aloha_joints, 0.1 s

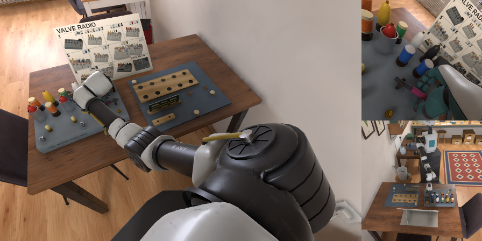R joints 43 -2 53 -14 -59 24, 670 -240 77, 1 3 -100, 95 -32 0, 28, tips 15 25 125, 24 69 125, 6 68 125, -10 41 64, -22 40 58. Torso joints 356. Base. Head -49 53. Camera 56 -59 698, 37 -46 -81, -75 -66 2
[0.749, -0.033, 0.928, -0.240, -1.035, 0.411, 0.29, 0.015, 0.025, 0.125, 0.024, 0.069, 0.125, 0.006, 0.068, 0.125, -0.010, 0.041, 0.064, -0.022, 0.040, 0.058, 0.356, 0.000, 0.000, 0.000, -0.852, 0.918]

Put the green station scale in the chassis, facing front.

[0.742, -0.025, 1.031, -0.221, -1.125, 0.382, 0.30, 0.015, 0.025, 0.125, 0.024, 0.068, 0.125, 0.006, 0.068, 0.125, -0.010, 0.040, 0.065, -0.022, 0.040, 0.058, 0.356, 0.000, 0.000, 0.000, -0.853, 0.916]
